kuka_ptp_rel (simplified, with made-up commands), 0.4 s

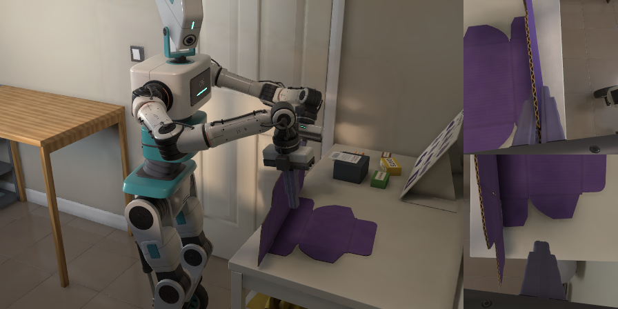R joints 83 55 -65 72 82 -97 -61, 564 -408 1032, 15 7 -99, 96 -24 12, 0. L joints 74 4 -64 66 86 -81 -36, 512 -118 989, -8 -52 -85, -100 6 6, 3. Torso joints 395. Base. Camera 758 -1633 1694, -27 88 -39, 96 29 0

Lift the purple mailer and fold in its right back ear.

R: PTP_REL {A1 0.02, A2 -0.05, A3 -0.01, A4 -0.07, A5 -0.01, A6 -0.01, A7 -0.02}
L: PTP_REL {A1 -5.21, A2 10.92, A3 -7.36, A4 32.23, A5 -24.85, A6 11.97, A7 15.31}
L: GRIP(0.0)
